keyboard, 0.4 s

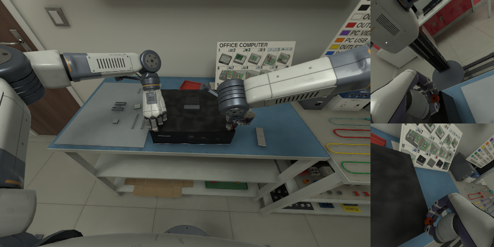R 181 400 349, 0 100 -1, 72 0 69, 11, tips 16 33 124, 24 60 125, 7 58 125, -10 40 61, -21 39 55. L -123 401 352, 0 100 1, -16 -1 99, 12, tips 14 -32 124, 24 -58 125, 6 -58 124, -10 -40 61, -21 -40 56. Base. Head 4 48. Camera 509, 0 74 67, 100 0 0

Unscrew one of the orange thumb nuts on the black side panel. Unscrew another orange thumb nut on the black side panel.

R> s1 q48 x11 ring 0 0 -3 little -1 0 -1 L> r1 s1 q48 x12 thumb 1 0 1 ring 0 -1 -4 little -1 -1 -3
